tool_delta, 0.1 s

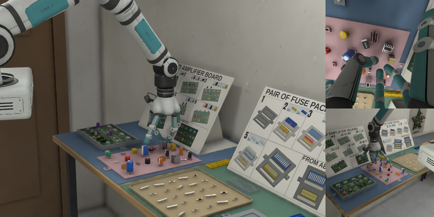R 10 590 1741, -1 100 0, 97 1 -23, 19, tips 0 -18 146, 110 -36 132, 10 14 147, -10 14 147, -112 -37 129. Base. Camera 650, 0 27 96, 100 0 0

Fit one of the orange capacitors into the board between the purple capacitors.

R484545500499500485500t500500500i504499496m500500500r500500500l500500500 B500500500
